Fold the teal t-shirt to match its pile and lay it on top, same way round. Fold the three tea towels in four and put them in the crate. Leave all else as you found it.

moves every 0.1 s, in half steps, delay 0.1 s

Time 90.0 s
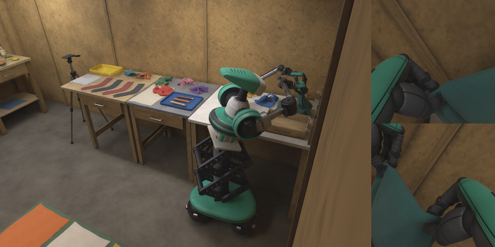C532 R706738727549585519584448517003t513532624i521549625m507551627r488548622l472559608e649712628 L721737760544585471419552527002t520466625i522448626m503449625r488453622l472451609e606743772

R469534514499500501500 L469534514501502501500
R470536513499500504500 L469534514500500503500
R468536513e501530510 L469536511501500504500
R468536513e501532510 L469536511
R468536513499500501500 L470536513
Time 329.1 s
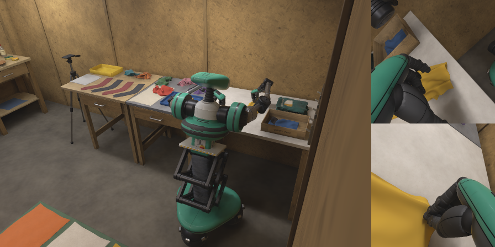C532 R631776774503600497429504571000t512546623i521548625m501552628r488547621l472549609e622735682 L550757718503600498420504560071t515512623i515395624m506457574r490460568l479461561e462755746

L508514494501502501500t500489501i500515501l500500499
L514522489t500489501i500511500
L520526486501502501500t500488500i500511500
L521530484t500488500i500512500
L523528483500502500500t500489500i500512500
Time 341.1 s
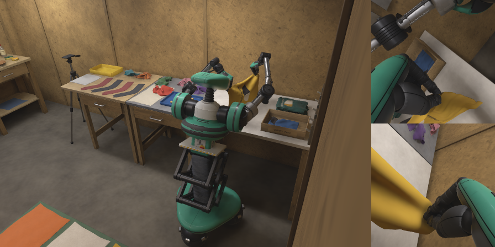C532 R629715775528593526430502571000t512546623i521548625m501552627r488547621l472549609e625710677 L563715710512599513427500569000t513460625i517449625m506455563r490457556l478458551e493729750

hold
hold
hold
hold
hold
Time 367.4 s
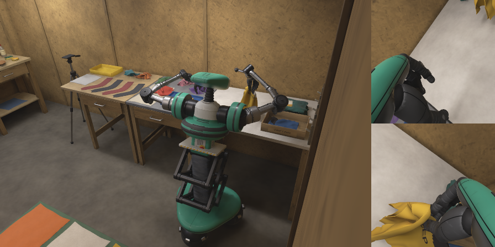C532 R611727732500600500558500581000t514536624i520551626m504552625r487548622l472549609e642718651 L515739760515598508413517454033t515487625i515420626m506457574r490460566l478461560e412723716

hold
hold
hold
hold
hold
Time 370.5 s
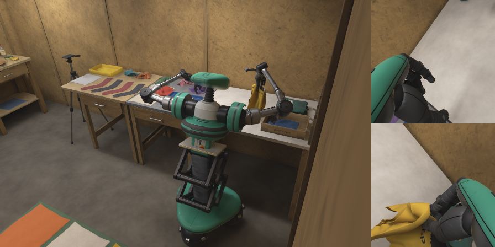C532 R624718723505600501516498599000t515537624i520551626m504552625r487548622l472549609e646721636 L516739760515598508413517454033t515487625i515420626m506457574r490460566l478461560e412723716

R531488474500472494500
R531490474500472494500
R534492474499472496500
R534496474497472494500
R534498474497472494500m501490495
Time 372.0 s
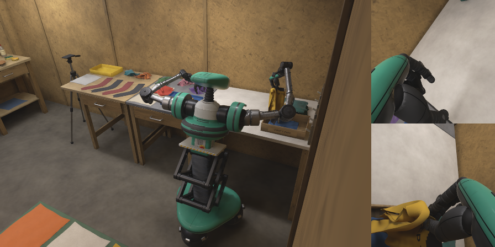C532 R651716702523597500445513582000t516537624i520552626m505552625r487547622l472549609e646722624 L515739760515598508413517454033t515487625i515420626m506457574r490460566l478461560e412722716

R542502469493474490500
R544502467493474490500
R545502466493476490500
R548504466494478492500
R549506467496480490500
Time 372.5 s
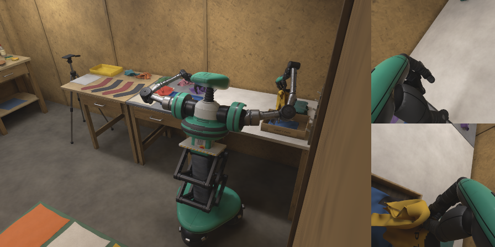C532 R662717694531595500429523567000t516537624i520552626m505552625r487547622l472549609e646721624 L515739760515598508413517454033t515487625i515420626m506457574r490460566l478461560e412722716

R552512465496480490500e499490479
R554518463494482492500e497486475
R558522462496482493500e499488476
R561526462497482492500e499494482
R565530460497482492500e496494482 Le501498499
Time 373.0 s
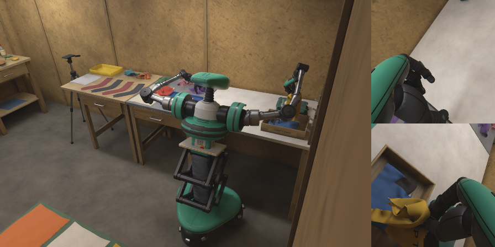C532 R677721685537593503421530553000t516537624i520552626m505552625r487547622l472549609e646719619 L515739760515598508413517454033t515487625i515420626m506457574r490460566l478461560e412723716

R564530462497484492500e496498487
R552526467496488493500e497500494
R538520476497492494500e499500496
R521508487
hold
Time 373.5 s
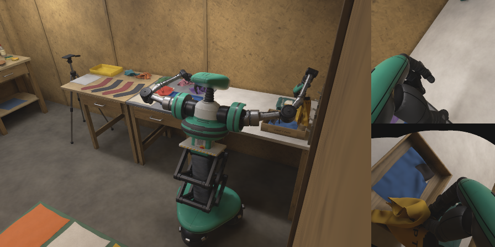C532 R690727677541591505417535543000t516537624i520552626m505552625r487547622l472549609e645719617 L516739760515598508413517454033t515487625i515420626m506457574r490460566l478461560e412723716

hold
hold
R500500500
hold
hold
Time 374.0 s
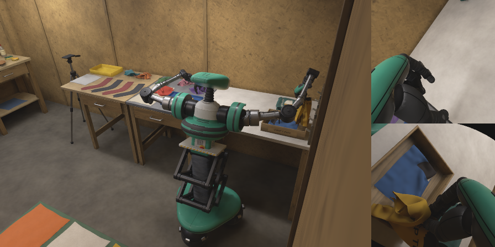C532 R691727677542591505417536543000t516537624i520552626m505552625r487547622l472549609e645719617 L516739760515598508413517454033t515487625i515420626m506457574r490460566l478461560e412723716

hold
hold
hold
hold
hold
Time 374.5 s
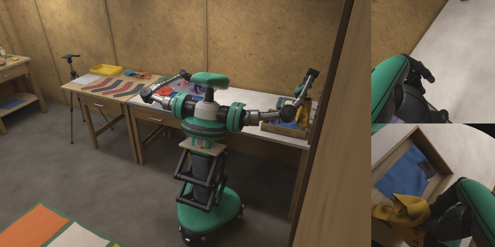C532 R691727677542591505417536543000t516537624i520552626m505552625r487547622l472549609e645719617 L516739760515598508413517454033t515487625i515420626m506457574r490460566l478461560e412723716

hold
hold
hold
hold
hold
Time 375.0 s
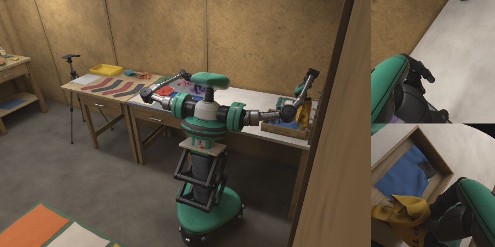C532 R691727677542591505417536543000t516537624i520552626m505552625r487547622l472549609e645719617 L516739760515598508413517454033t515487625i515420626m506457574r490460566l478461560e412723716

hold
R487500496500498503500
R476504493499500504500
R472510494497502506500
R470520499496502507500
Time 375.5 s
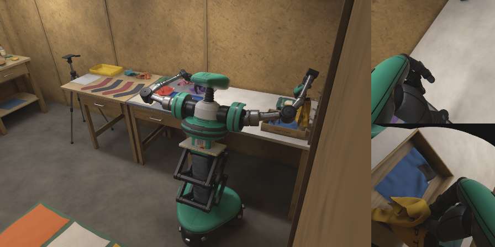C532 R688728676540592504417534543000t516537624i520552626m505552625r487547622l472549609e645720615 L516739760515598508413517454033t515487625i515420626m506457574r490460566l478461560e412723716

R477534503493502510500
R484544507490504510500
R487548510490504510500
R483546511493504507500
R479542513496502507500
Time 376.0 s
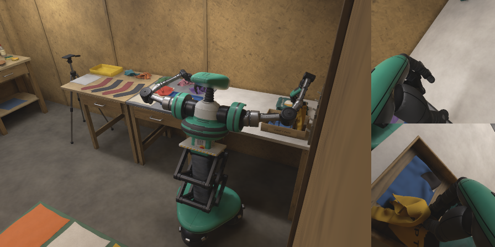C532 R682738677533594497415531543000t516537624i520552626m505552625r487547622l472549609e645723613 L516739760515598508413517454033t515487625i515420626m506457574r490460566l478461560e412723716

R476540513496502507500
R473538516497502508500
R470536518497502508500
R469534520499502507500
R469534520499502507500
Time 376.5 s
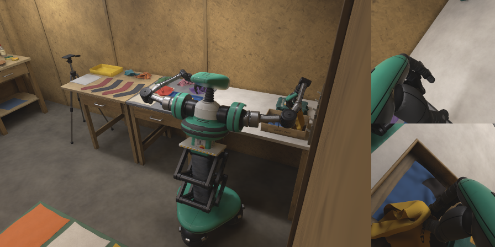C532 R675748681527596493414527544000t516537624i520552626m505552625r487547622l472549609e645725612 L516739760515598508413517454033t515487625i515420626m506457574r490460566l478461560e412723716

R469534520500500508500
R469534520500500508500
R469536520503500508500
R470536518503502508500
R472536517503500511500
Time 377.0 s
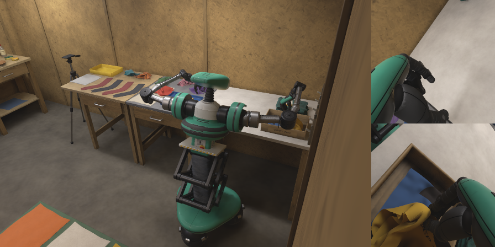C532 R667758686520598493413521545000t516537624i520552626m505552625r487547622l472549609e645727611 L516739760515598508413517454033t515487625i515420626m506457574r490460566l478461560e412723716

R472536517503500511500
R470536518503500511500
R470536518504502513500
R472534517506500514500
R473532516506500514500
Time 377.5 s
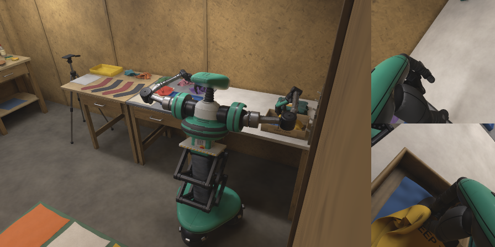C532 R659767691510599495412511546000t516537624i520552626m505552625r487547622l472549609e645728611 L515739760515598508413517454033t515487625i515420626m506457574r490460566l478461560e412723716

R473530516507500516500
R473528516509500517500
R473528513510500518500
R476524513510502518500
R480518509510500516500
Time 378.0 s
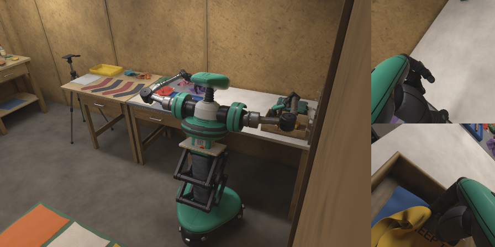C532 R652775695496600502411495546000t516537624i521552626m505552625r487547622l472549609e645730610 L515739760515598508413517454033t515487625i515420626m506457574r490460566l478461560e412723716

R487512507509500514500
R493506504
hold
hold
R499500499
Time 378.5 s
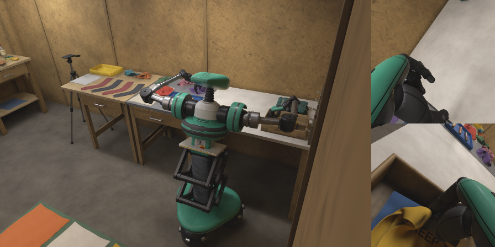C532 R649777696488599506412486545000t516538624i521552626m505552625r487547622l472549609e645731610 L515739760515598508413517454033t515487625i515420626m506457574r490460566l478461560e412723716

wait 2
R508486494500500497500
R518470490496500493500
R528448483494500489500
R532436482491500486500e501484501
R534428480493500484500e503480506
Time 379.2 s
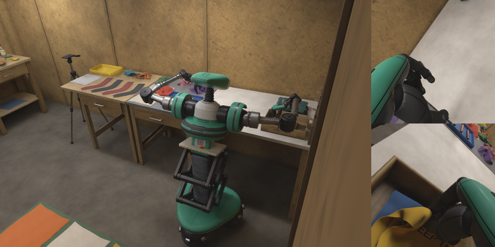C532 R653770694493600504411492546000t516538624i521552626m505552625r487547622l472549609e644729610 L516739760515598508413517454033t515487625i515420626m506457574r490460566l478461560e412723716

R532424484493500484500
R530422484493500482500
R528420486494500480500
R525418489499498482500
R520416494501498484500
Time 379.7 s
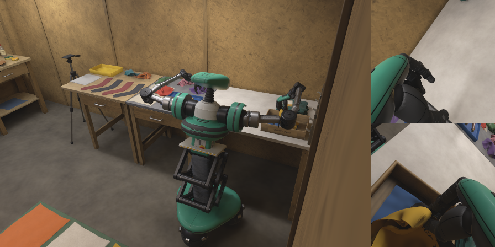C532 R662750690509600499412509546000t516538624i521552626m505552625r487547622l472549609e645725613 L516739760515598508413517454033t515487625i515420626m506457574r490460566l478461560e412723716

R511414500504498487500
R501412507507498493500
R492406514510498496500
R485406521513498496500
R477422526511498497500e501474530
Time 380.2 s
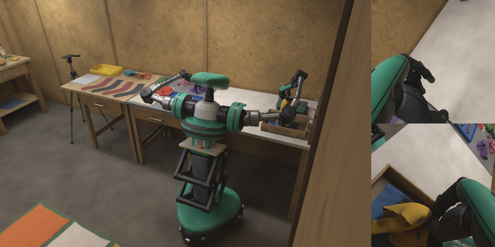C532 R664728692517598505412512546000t516538624i521552626m505552625r487547622l472549609e646720621 L516739760515598508413517454033t515487625i515420626m506457574r490460566l478461560e412723716

R473444530508500500500e497478525
R469470537506500503500e499486521
R465490541504500504500e500494520 Le501506501
R458500548503500506500e500496520
R452500554
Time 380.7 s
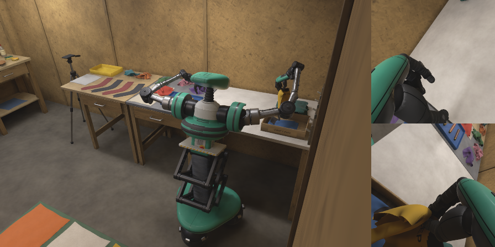C532 R656718700516598511412509546000t516538624i521552626m505552625r487547622l472549609e646716627 L515739760515598508413517454033t515487625i515420626m506457574r490460566l478461560e412723716

R444496560504500504500
R438500562504500504500
R432500565503500506500
R429500568503500506500
R429500568503500506500e494488542
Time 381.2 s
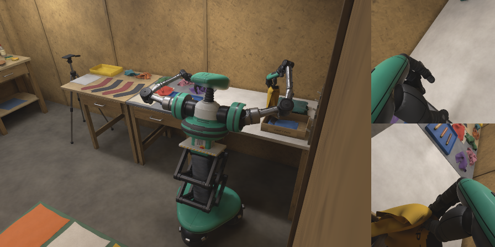C532 R640718716512598513411504546000t516538624i521552626m505552625r487547622l472549609e645715636 L515739760515598508413517454033t515487625i515420626m506457574r490460566l478461560e412723716

R429498565504500504500
R431496561504500504500
R431500558
R434502555501500504500
R435504554501500504500
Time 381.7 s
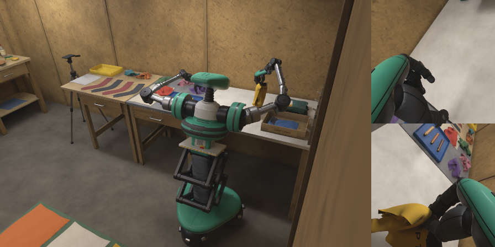C532 R622718732509598515411501546000t516538624i521552626m505552625r487547622l472549609e642713648 L515739760515598508413517454033t515487625i515420626m506457574r490460566l478461560e412723716

R437504552501500504500e485490541
R435508551501500504500
R435510551503502503500
R435516551501502504500
R435516551501502504500
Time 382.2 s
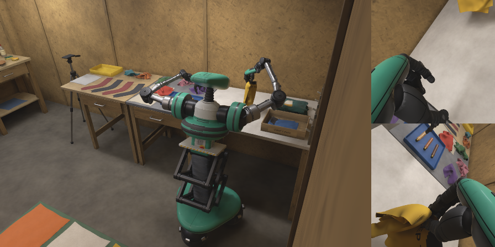C532 R606720746506599516412497547000t516538624i521552626m505552625r487547622l472549609e638712659 L515739760515599508413517454033t515487625i515420626m506457574r490460566l478461560e412722716

R434518550501502504500e479498541
R434518550501502504500e476496541
R432520548e473500544
R432522548500502503500e472500540
R434524544500502503500
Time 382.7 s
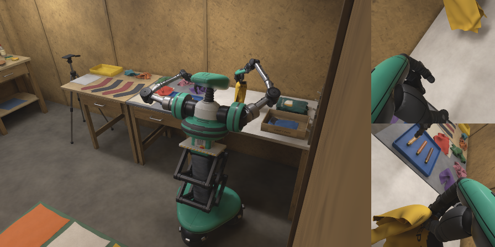C532 R588725759502599516412494548000t516538624i521552626m505552625r487547622l472549609e631712670 L515739760515598508413517454033t515487625i515420626m506457574r490460566l478461560e412723716

R445518536500502503500
R460514526
R480506514
R493502504501500501500
hold
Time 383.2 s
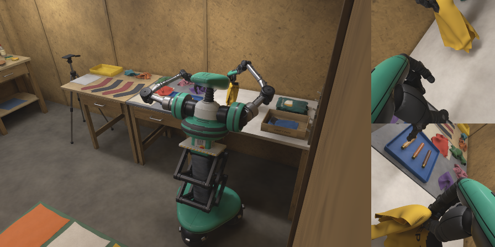C532 R578729766501599515413493549000t516538624i521552626m505552625r487547622l472549609e627712676 L515739760515598508413517454033t515487625i515420626m506457574r490460566l478461560e412723716

hold
hold
hold
hold
hold
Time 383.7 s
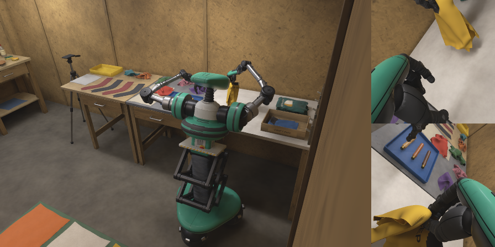C532 R578729766501599516413493549000t516538624i521552626m505552625r487547622l472549609e627713676 L515739760515598508413517454033t515487625i515420626m506457574r490460566l478461560e412723716

hold
hold
hold
hold
hold
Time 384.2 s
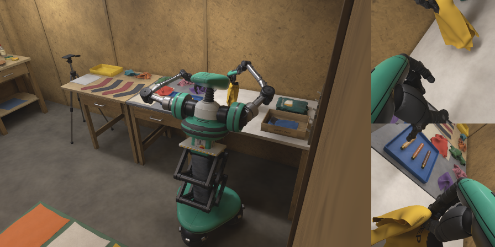C532 R578729766501599516413493549000t516538624i521552626m505552625r487547622l472549609e627713676 L515739760515598508413517454033t515487625i515420626m506457574r490460566l478461560e412723716

hold
hold
hold
hold
hold
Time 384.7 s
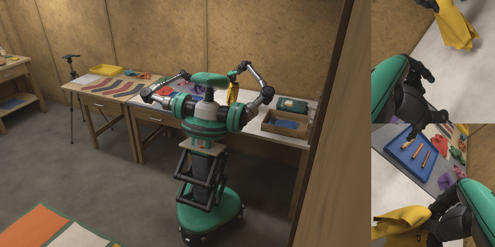C532 R578729766501599516413493549000t516538624i521552626m505552625r487547622l472549609e627713676 L515739760515598508413517454033t515487625i515420626m506457574r490460566l478461560e412723716

hold
hold
hold
hold
hold
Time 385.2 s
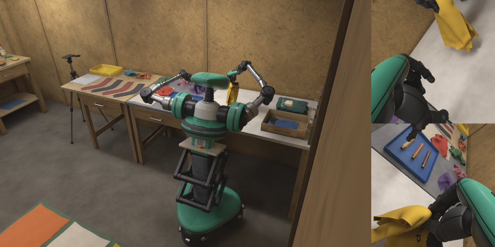C532 R578729766501599516413493549000t516538624i521552626m505552625r487547622l472549609e627713676 L515739760515598508413517454033t515487625i515420626m506457574r490460566l478461560e412723716

hold
hold
hold
hold
hold
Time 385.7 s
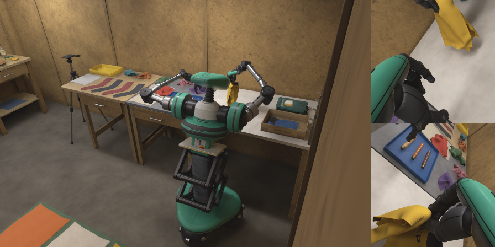C532 R578729766501599516413493549000t516538624i521552626m505552625r487547622l472549609e627713676 L515739760515598508413517454033t515487625i515420626m506457574r490460566l478461560e412723716

hold
hold
hold
hold
hold
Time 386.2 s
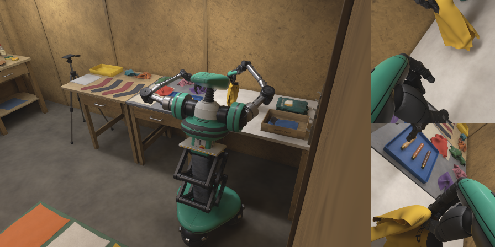C532 R578729766501599516413493549000t516538624i521552626m505552625r487547622l472549609e627713676 L515739760515598508413517454033t515487625i515420626m506457574r490460566l478461560e412723716

hold
hold
hold
hold
hold
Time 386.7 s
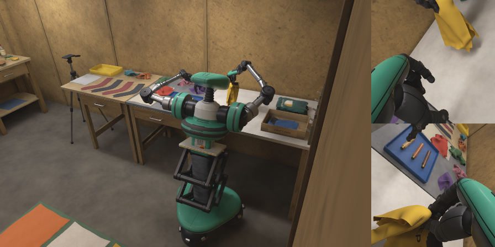C532 R578729766501599516413493549000t516538624i521552626m505552625r487547622l472549609e627713676 L515739760515598508413517454033t515487625i515420626m506457574r490460566l478461560e412723716

hold
hold
hold
hold
hold
R503512500499500501500
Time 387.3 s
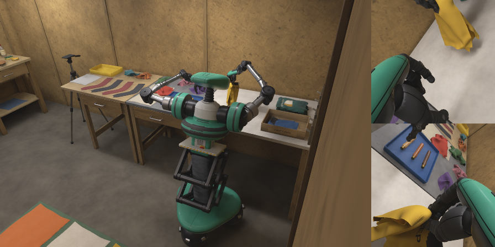C532 R578729766501599516413493549000t516538624i521552626m505552625r487547622l472549609e627713676 L515739760515598508413517454033t515487625i515420626m506457574r490460566l478461560e412723716

R507530499499500504500
R516550496497500506500
R523558494497500508500
R527562490496500507500e521534482
R532560487496498507500e521530476
